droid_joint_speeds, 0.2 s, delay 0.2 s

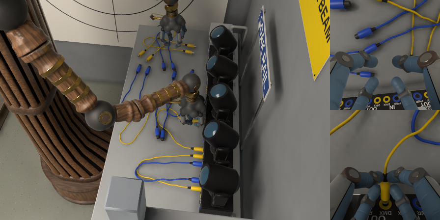R joints 31 37 -81 76 32 -79 0, 690 -92 70, 12 -1 -99, 72 69 8, 19, tips 0 -16 178, 17 0 178, 2 23 178, -22 -1 177. L joints 88 39 -105 109 37 -91 -29, 545 353 158, 9 -2 -100, -58 82 -7, 43, tips 0 32 179, 31 0 178, 0 -31 178, -31 0 179. Torso joints 655. Base. Camera 632 -955 1391, -5 57 -82, 99 12 2

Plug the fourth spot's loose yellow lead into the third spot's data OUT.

[-0.05, 0.03, 0.04, -0.06, 0.03, 0.02, -0.02, 0.98, 0.000, 0.000, 0.000, 0.000, 0.000, 0.000, -0.007, 0.000, 0.000, 0.000, 0.000, 0.000, -0.01, 0.00, 0.00, -0.01, 0.00, 0.00, 0.00, 0.78, 0.000, 0.000, 0.000, 0.000, 0.000, 0.000, 0.000, 0.000, 0.000, 0.000, 0.000, 0.000, 0.000, 0.000, 0.000, 0.00]
